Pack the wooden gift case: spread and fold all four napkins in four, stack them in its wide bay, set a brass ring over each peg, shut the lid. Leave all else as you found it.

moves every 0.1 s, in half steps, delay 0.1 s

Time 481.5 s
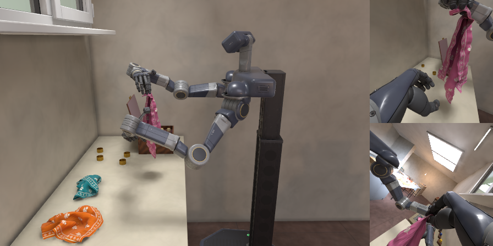C517 R455566597526577441531436430000t513541625i521549625m506552626r487547622l472549609e496576667 L449619576535576555571517432033t516476624i521429625m504427625r488426621l472424609e517621518

L531506520500480500500
L531506520500482500500
L529506521500482500500
L526506523500484500500e531524504
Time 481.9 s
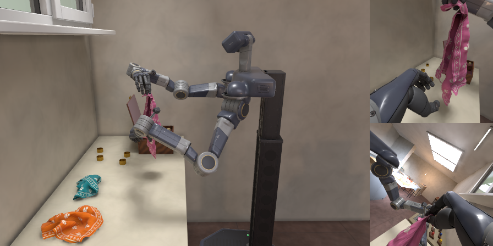C517 R455566597526577441531436430000t513541625i521549625m506552626r487547622l472549609e496576667 L454620580526576560580517443037t515479624i521427625m504427625r488426621l472424609e526629519

L523504522500486500500
L518502517500488500500
L513502511500492500500
L507500505
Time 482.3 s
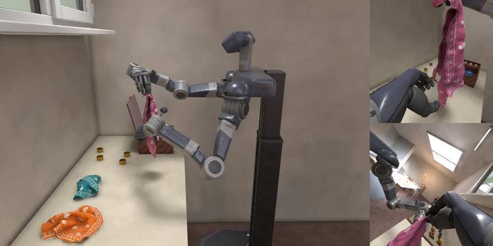C517 R455566597526577441531436430000t513541625i521549625m506552626r487547622l472549609e496576667 L458621584520576562586517452037t515479624i521427625m504427625r488426621l472424609e531633520

hold
hold
L504500507t500499500i500501500r500502500l500502500
L507500512t501490499i500506499m500503500
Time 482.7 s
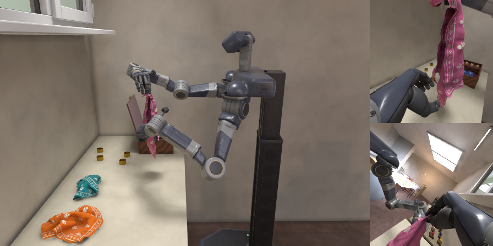C517 R455566597526577441531436430000t513541625i521549625m506552626r487547622l472549609e496576667 L458622584520576562586517452037t515479624i521427625m504427625r488426621l472424609e531633520

L509500518t500497500i500502500m500501500r500502500l500502500
L511502521t501488498i500507499m500504499
L512502523t499504501i500498500m500501500
L514502526
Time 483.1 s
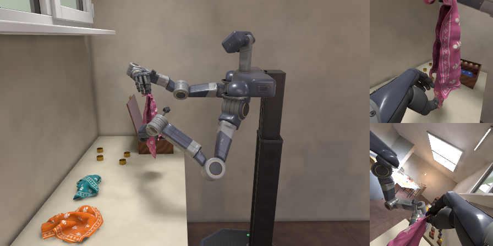C517 R455566597526577441531436430000t513541625i521549625m506552626r487547622l472549609e496576667 L460622588520576562586517452024t516470623i521432625m504430625r488428621l472426609e531634521

L513502529i500496501m500499501
L513502529
L513502525
L511502521
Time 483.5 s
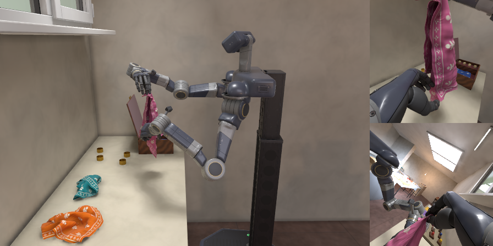C517 R455566597526577441531436430000t513541625i521549625m506552626r487547622l472549609e496576667 L463623594520576562586517452034t515477624i521428626m504429625r488428621l472426609e532636523

L509500518
L507500512
L506500506
hold
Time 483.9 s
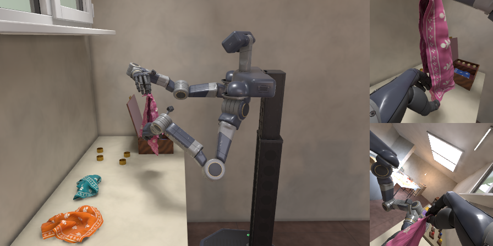C517 R455566597526577441531436430000t513541625i521549625m506552626r487547622l472549609e496576667 L464623597520576562586517452034t515477624i521428626m504429625r488428621l472426609e532637524

hold
hold
hold
hold
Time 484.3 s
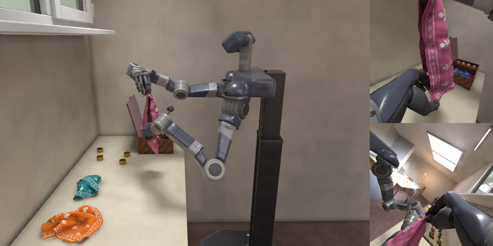C517 R455566597526577441531436430000t513541625i521549625m506552626r487547622l472549609e496576667 L464623596520576562586517452034t515477624i521428626m504429625r488428621l472426609e532637524

hold
hold
hold
L503498505t500496500i500504500m500504500r500503500l500504500
L505498509t500494500i500506500m500505500r500505500l500505500
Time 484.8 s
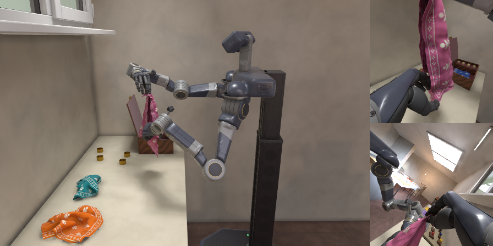C517 R455566597526577441531436430000t513541625i521549625m506552626r487547622l472549609e496576667 L464623596520576562586517452034t515477624i521428626m504429625r488428621l472426609e532637524

L507498510i500506500m500506500l500505500
L506498508t500495500i500506500m500506500r500505500l500505500
Lt500496500i500506500m500506500r500505500l500505500
Lt500496500i500506500m500506500l500505500
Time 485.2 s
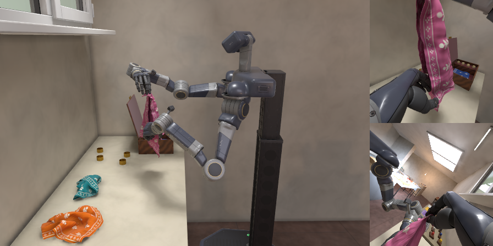C517 R455566597526577441531436430000t513541625i521549625m506552626r487547622l472549609e496576667 L464623598520576562586517452020t515471625i521436626m504436626r488434621l472433609e532637525

Lt500496500i500506500m500506500r500505500l500505500
Lt500495500i500506500m500506500r500505500l500505500
Lt500495500i500507500m500506500l500505500
Lt500495500i500507500m500506500r500505500l500505500
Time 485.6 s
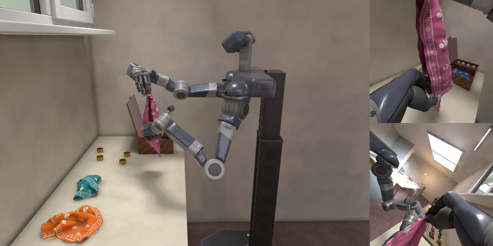C517 R455566597526577441531436430000t513541625i521549625m506552626r487547622l472549609e496576667 L464623598520576562586517452007t515466625i521443626m504443626r488440621l472439609e532637525

Lt500495500i500507499m500506500r500505500l500505500
Lt500495500i500507498m500506499r500505500l501505500
Lt500495499m500506499r500505500l501505500
Lt500493499r500505500l500505500
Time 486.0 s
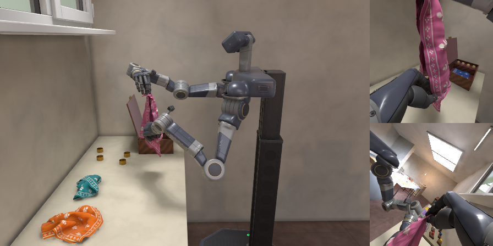C517 R455566597526577441531436430000t513541625i521549625m506552626r487547622l472549609e496576667 L464623598520576562586517452000t515462625i522449626m504451625r488446622l472445609e532637525

Lt500492499m500502500r500505500l500505500
Lt501490497i499505498m500501499r500505500l500504500
Lt503475489i498514494m501506496
Lt506462479i497522490m501510494
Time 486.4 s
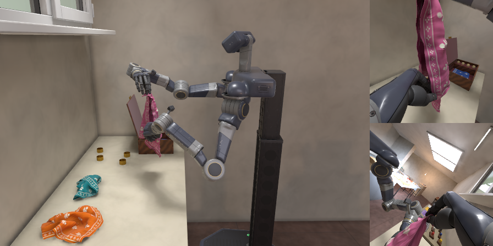C517 R455566597526577441531436430000t513541625i521549625m506552626r487547622l472549609e496576667 L464623598520576562586517452000t514459625i522449626m504453625r488452622l472451609e532637525

Lt506460476i497524488m501511494
hold
Lt506463478
hold
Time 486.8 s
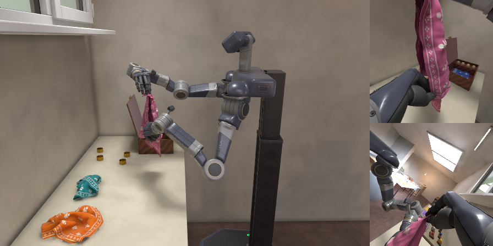C517 R455566597526577441531436430000t513541625i521549625m506552626r487547622l472549609e496576667 L464623598520576562586517452000t514456624i521449626m504454625r488453622l472451609e532637525

hold
hold
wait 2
R498496505500504500500 L498496496499498503500e498494492
R494494510501508502500 L494494489497496504500
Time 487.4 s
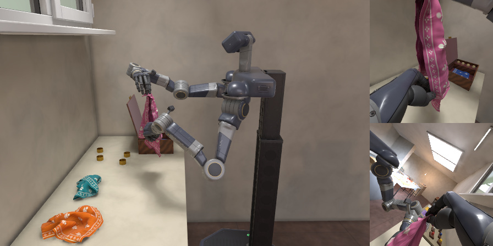C517 R454566598524577441529436429000t513541625i521549625m506552626r487547622l472549609e496576668 L464623597518576562586518453000t514456624i521449626m504454625r488453622l472451609e532636524

R491494516503512501500 L488490482496494505500
R485494519503516501500 L481486474494494506500
R478492523503518501500 L476482468492492506500
R475494525504520503500 L474480464492490506500
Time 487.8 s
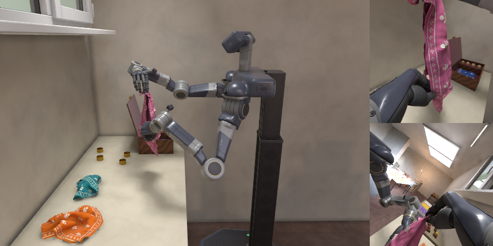C517 R450565601518578440522437425000t513541625i522549625m506552626r487547622l472549609e496576672 L460621592513579560588519456000t514456624i521449626m504454625r488453622l472451609e530634521

R477496524505522502500e504496532 L472480465492490506500
R477498524504522500500 L472480465490492507500
R477500524503522501500 L472476465490492507500
R477504524505522502500 L471476468490490507500
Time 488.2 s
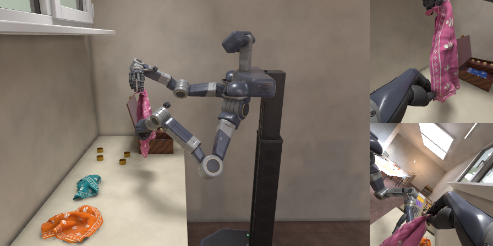C517 R444565606507580441510440421000t513541625i522550625m506552626r487547622l472549609e497577679 L453616583505583555589521460000t514455624i521449626m504454625r488453622l472451609e527629518

R477506521505522502500 L471476468490490507500
R476508519504522500500 L471474468490490507500e485472481
R476510519504522500500 L470474469490490507500e483470482
R478512518504522500500 L471474470490490507500e484472486
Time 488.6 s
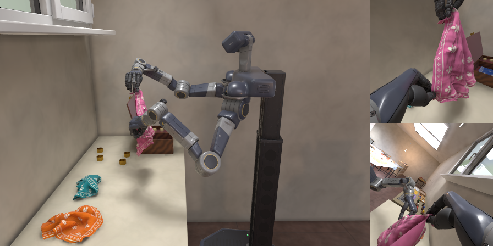C517 R437567610498582443496443418000t513541625i522550625m506552626r487547622l472549609e498579684 L445611576497587549591523466000t514455623i521449626m504454625r488453622l472451609e524623514

R477516517504522500500 L471474472490490507500e483474489
R479518516503522501500 L470474473490490507500e481472490
R478522514504522500500 L469474476490490507500
R477524512504522500500 L469474476490490507500
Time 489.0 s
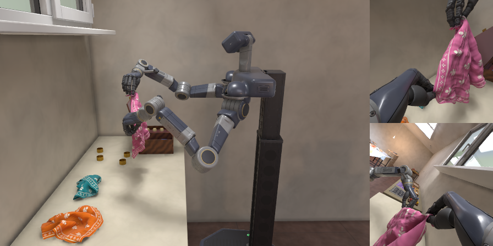C517 R431571613489584447482446418000t514541625i522550626m506552626r487547622l472549609e499582688 L438606569489590542592525471000t514455623i521449626m504454625r488453622l472451609e520617511

R478526510504522500500 L470476478491490505500
R479530507504522498500 L468476479491488505500
R477534508504522498500 L469476480489488506500
R477534508504522500500 L470476482489490506500
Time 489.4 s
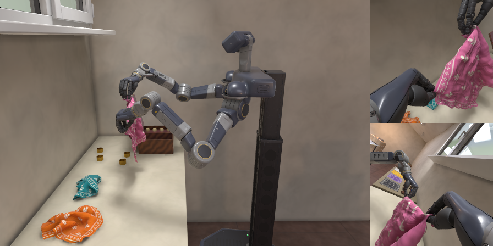C517 R425578615481586452468449420000t514541625i522550626m506552626r487547622l472549609e500586691 L430601564482592534593527476000t514455623i521448626m504454625r488453622l472451609e516611510

R480534504504522500500 L469478485489490506500
R479536502504522498500e504510507 L468482487490490507500
R477538499504522498500e502506504 L468484487490490507500
R478540496504522498500 L468484490489490506500
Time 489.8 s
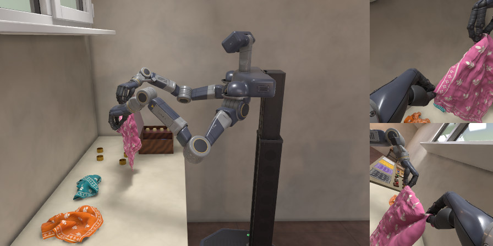C517 R419586615475588459455452425000t514541625i522550626m506551626r487547622l472549609e501588693 L422597560476594526594529481000t514454623i521448626m504453625r488453622l472451609e512606511

R478540496504522498500t507542476 L468486492489488506500
R478536496504522498500 L469490494489488506500
R477530494504522498500 L470494495489490506500
R477526494504522498500 L471498493489490506500e483480507
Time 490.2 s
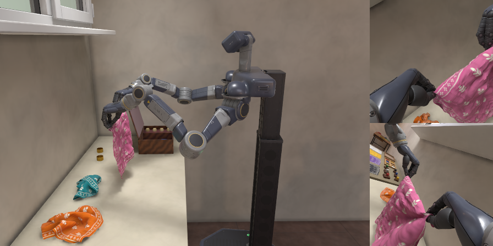C517 R413595614471589466442455432000t514541625i522551626m506551626r487547622l472549609e501590692 L415595558471594516594532486000t514454623i521448626m504453625r488453622l472451609e508602512

R474522494504522498500 L472504495488488504500
R473518492503522496500 L472510495490488503500
R476514493503520496500 L475516495491490505500
R479510495504516498500 L480518497491492505500
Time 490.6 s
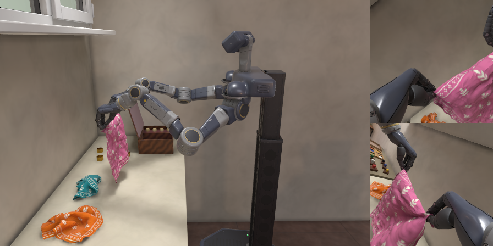C517 R407600613468591473431458441000t514541625i522551626m506551626r487547622l472549609e500588688 L408598556467594507594533491000t514454623i521448626m504453625r488453622l472451609e506600514

R485504497502512499500 L487514498493494504500
R492500498500510500500 L493508499496496502500
R498498501 L496504502
hold
